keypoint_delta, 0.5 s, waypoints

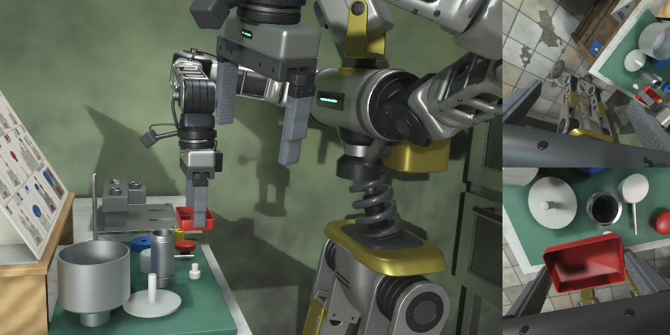R -92 256 871, 0 100 0, -26 0 97, 89. L 6 65 544, -7 97 25, -59 -24 77, 110. Base. Camera 416, 1 19 98, 100 -4 0

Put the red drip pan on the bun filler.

R462489622499501512504500491 L500500500 B500500500
